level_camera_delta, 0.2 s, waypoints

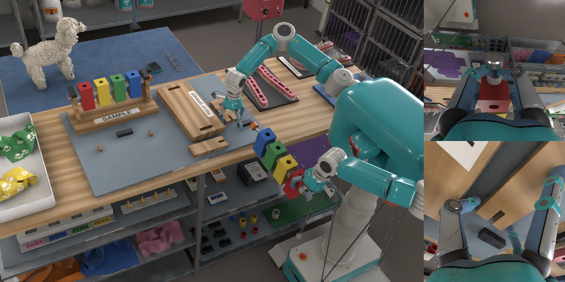R 154 1231 1449, 0 100 0, 88 0 47, 66, tips 0 -40 123, 95 0 110, 0 39 123, -95 0 109. L 387 1123 956, -16 95 25, -26 21 -94, 36, tips 0 9 121, 10 0 123, 0 -40 123, -39 0 122. Base. Camera 1256, 4 69 73, 100 -6 0

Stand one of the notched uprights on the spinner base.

R500500500501499499490t500506500i502500498m500495500r498500499 L500498501503500502485t502478485i463508466m508543477r543504476 B500500500
